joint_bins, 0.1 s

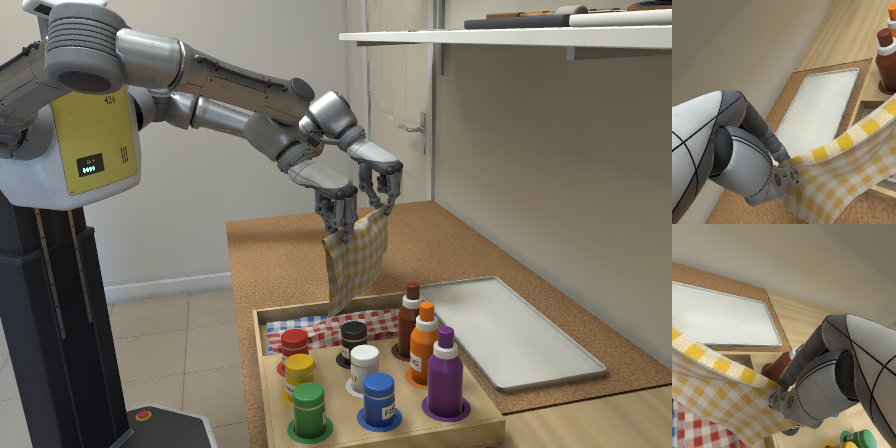R joints 104 40 -101 88 -115 61 -92, 710 -59 215, 8 -1 -100, 99 -13 8, 0, tips 18 44 133, 18 59 135, 7 48 68, -11 46 60. L joints 56 39 -47 104 35 -83 55, 734 126 213, 9 0 -100, -99 13 -9, 0, tips 18 -44 133, 18 -59 134, 7 -49 68, -11 -47 60. Torso joints 734. Base. Camera 1087 -974 568, -37 88 -32, 93 37 -4

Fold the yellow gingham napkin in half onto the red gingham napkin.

128 128 128 128 128 128 128 0 128 128 128 128 128 128 128 128 128 128 128 128 128 128 128 128 128 128 128 0 128 128 128 128 128 128 128 128 128 128 128 128 128 128 128 122
